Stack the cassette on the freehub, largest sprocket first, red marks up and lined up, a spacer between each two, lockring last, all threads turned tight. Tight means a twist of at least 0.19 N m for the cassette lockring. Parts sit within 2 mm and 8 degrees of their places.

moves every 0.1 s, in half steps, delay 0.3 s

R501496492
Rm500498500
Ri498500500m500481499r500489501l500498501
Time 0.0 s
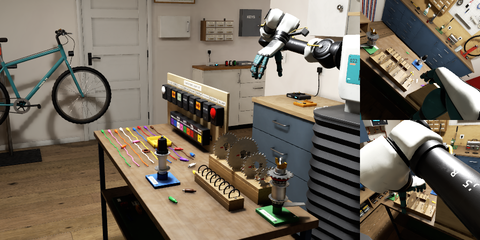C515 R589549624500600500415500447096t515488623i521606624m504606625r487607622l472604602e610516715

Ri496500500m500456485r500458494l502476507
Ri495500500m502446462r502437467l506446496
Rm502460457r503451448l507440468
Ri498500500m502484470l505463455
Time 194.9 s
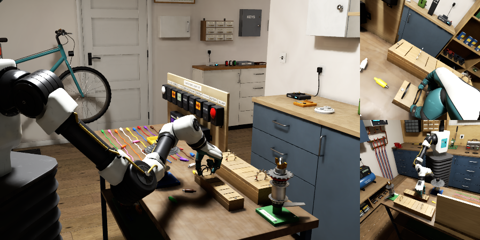C515 R524628568493598517592499540024t515519624i514572625m507543570r490541562l479539557e468601480

R477438506474498487500
R472452507467498485500
R469464507465498485500
R467470506462500485500
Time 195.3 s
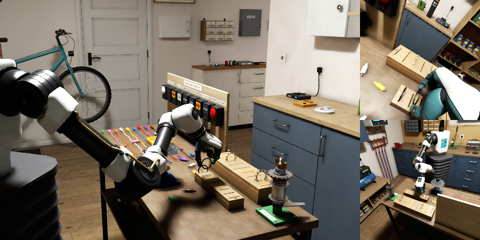C515 R524618568496599513591499540024t515519624i514572625m507543570r490541562l479539557e470599483

R464470506461502483500
R461470506461504483500
R461468506462502485500
R462466507462502485500
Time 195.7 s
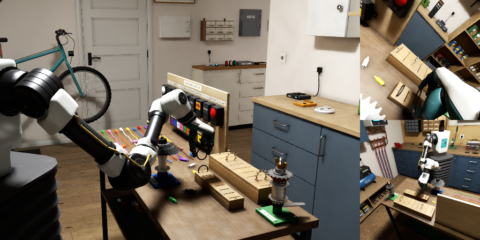C515 R519610568506599490591499541024t515519624i514572625m507543570r490541562l479539557e461602500

R462466510462502485500
R462464510462500485500
R462464510461500483500
R463466509461500483500
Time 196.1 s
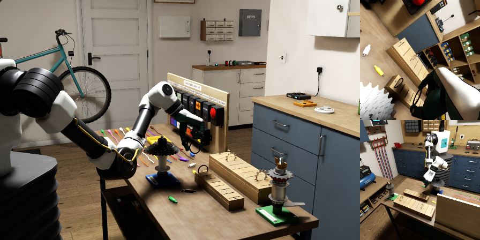C515 R512605569516592465592500540024t515519624i514572625m507543570r490541562l479539557e449602517

R462470510462500485500
R461472509463500486500
R458476508463502486500
R455478508462502485500
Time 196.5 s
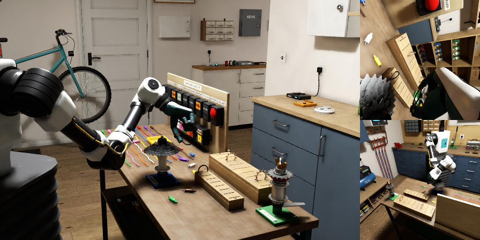C515 R506599570524580444592500540024t515519624i514572625m507543570r490541562l479539557e440599528

R452482510462502485500
R449486513462502485500
R447490514462500485500
R447496517462498485500
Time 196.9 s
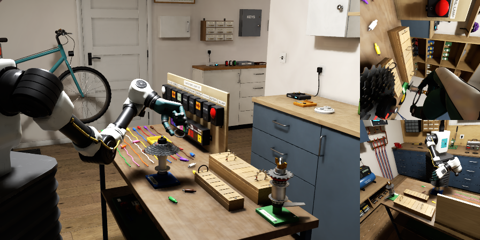C515 R498593571531557424592501538024t515519624i514572625m507543570r490541562l479539557e432596534

R453508518467498485500
R461524516474498487500
R475536510482498491500
R488542504
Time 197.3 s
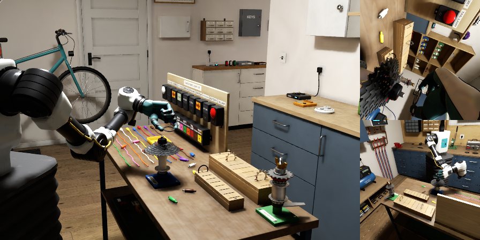C515 R488590574536532412592502538024t515519624i514572625m507543570r490541562l479539557e425595537

R496534501
R497518497
hold
hold
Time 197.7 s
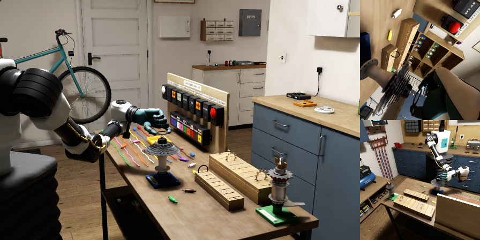C515 R483596577538517409592501539024t515519624i514572625m507543570r490541562l479539557e421596537

hold
R497502500
R499508498t499504500i501496500
R499512498
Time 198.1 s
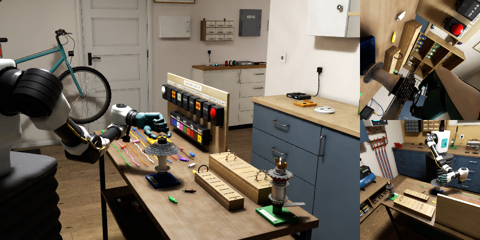C515 R483599576538517409592501539024t515519624i514572625m507543570r490541562l479539557e421597537

R499512498
R499508498
R497502497
R499498498
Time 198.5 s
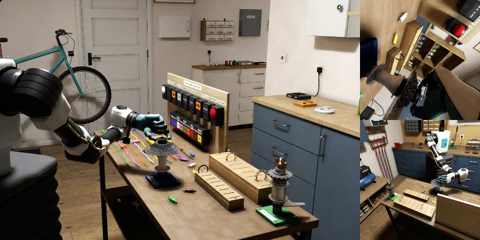C515 R483601577538518409592501539024t514518625i515572626m507543570r490541562l479539557e421597536

R497496500
R496496501
R494496499
R496496498
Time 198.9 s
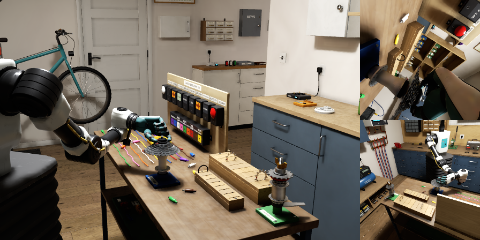C515 R483602576538518409592501539024t514519625i515572626m507543570r490541562l479539557e421597536

hold
Rt501504499
R499496498
hold
hold
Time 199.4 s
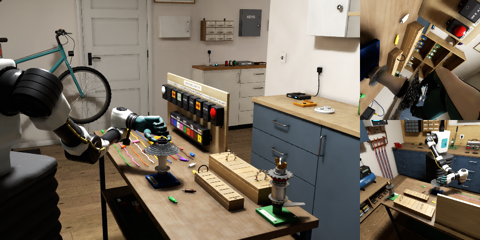C515 R483602577538518409592501539024t514518625i515572626m507543570r490541562l479539557e421597536

hold
Rt501502500i500498500
Rt500500501i500499500
Rt500498500i500502500
Rt500496500i500504500
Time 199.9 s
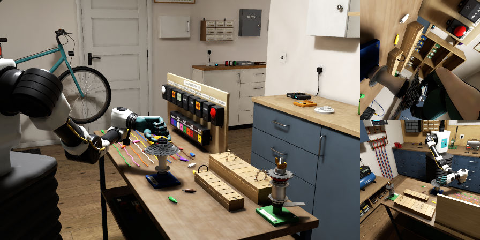C515 R483602577538518409592501539024t514519624i515572626m507543570r490541562l479539557e421597536

Rt500494499i500509499m500500501r500500501l500500501
Rt500497500i500506500m500500502r500500502l500500502
Rt501500500i500502500m500500503
Rt500502500i500499500r500500502
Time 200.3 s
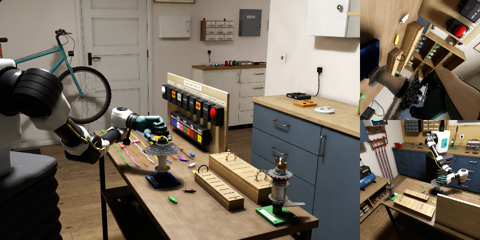C515 R483602577538518409592501539029t515515625i515576626m507543570r490541562l479539557e421597536

R495486504t501500500i500500499l501500501
R491470515t500499500r500499501
R494452525504500502500t500494500i500506500m499500501
R506438533512502506500t500494500
R532440523523504510500
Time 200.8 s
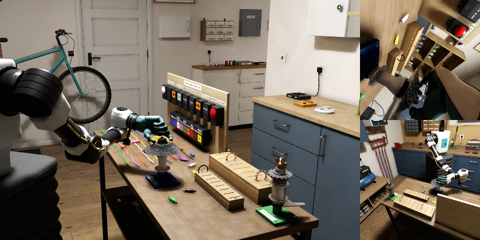C515 R483602577538517409592501539032t515514624i515579625m507543573r490541565l479539559e421596537

R562454501531504513500
R587472481537502517500
R598484472538500518500
R599494469539500517500
